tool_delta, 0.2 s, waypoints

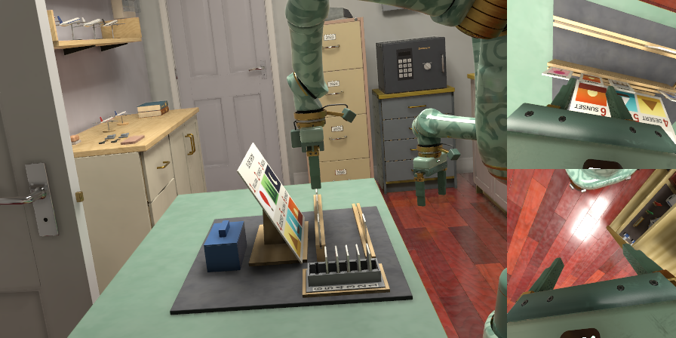R 461 501 1606, 0 100 0, -71 0 -71, 110. L 101 318 1232, -1 100 0, -9 0 -100, 57. Base. Camera 1271, -3 22 97, 99 11 0

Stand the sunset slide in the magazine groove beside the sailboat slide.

R500500500 L500500511500501500500 B500500500
